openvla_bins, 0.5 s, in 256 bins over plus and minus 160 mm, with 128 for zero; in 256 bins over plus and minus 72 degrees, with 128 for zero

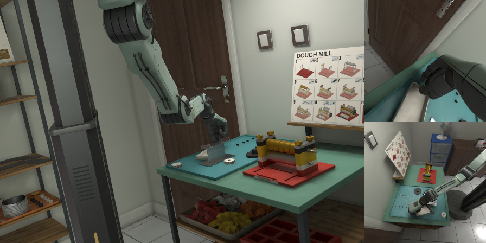R 169 102 1902, 17 96 21, 56 -27 78, 9, tips 19 42 149, 31 70 150, 8 70 150, -13 48 80. Base. Camera 1300, -16 -97 -20

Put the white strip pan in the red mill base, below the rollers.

121 92 108 122 89 120 23 128 128 128 128 128 128 128 129 128 128 128 128 128 128 128
